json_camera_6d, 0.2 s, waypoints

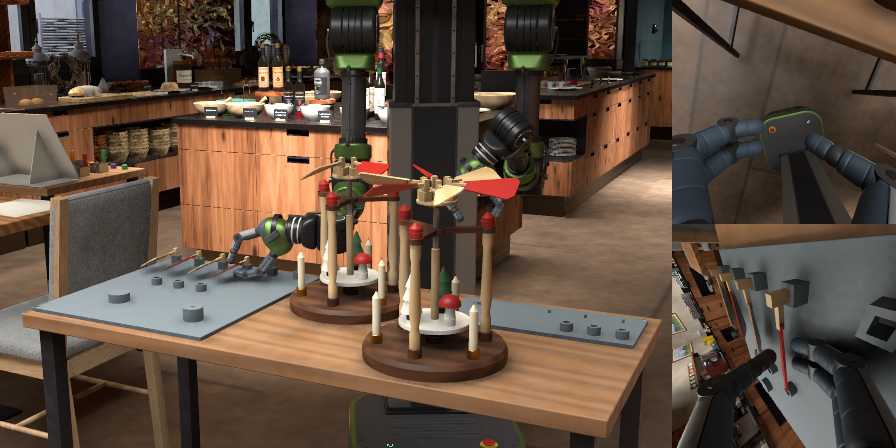R -223 92 2024, -79 57 22, 58 82 -6, 15, tips 0 -17 145, 12 15 147, -12 15 146. L 313 -1 2067, -8 99 7, -96 -9 28, 40, tips 0 29 129, 12 -28 131, -12 -28 130. Base. Camera 539, -1 -98 -21
{"right": {"position": [-0.223, 0.092, 2.024], "rotation": [0.208, -0.081, 0.975, 0.575, 0.816, -0.055], "gripper": 0.015, "thumb": [0.000, -0.017, 0.145], "index": [0.012, 0.015, 0.147], "middle": [-0.012, 0.015, 0.146]}, "left": {"position": [0.313, -0.001, 2.067], "rotation": [-0.281, 0.047, -0.959, -0.957, -0.094, 0.276], "gripper": 0.040, "thumb": [0.000, 0.029, 0.129], "index": [0.012, -0.028, 0.131], "middle": [-0.012, -0.028, 0.130]}, "base": [0.000, 0.000, 0.000]}

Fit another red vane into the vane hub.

{"right": {"position": [-0.223, 0.091, 2.024], "rotation": [0.208, -0.075, 0.975, 0.576, 0.815, -0.060], "gripper": 0.008, "thumb": [0.000, -0.013, 0.145], "index": [0.012, 0.010, 0.147], "middle": [-0.012, 0.011, 0.146]}, "left": {"position": [0.313, -0.001, 2.067], "rotation": [-0.281, 0.046, -0.959, -0.957, -0.094, 0.276], "gripper": 0.040, "thumb": [0.000, 0.029, 0.129], "index": [0.012, -0.028, 0.131], "middle": [-0.012, -0.028, 0.130]}, "base": [0.000, 0.000, 0.000]}
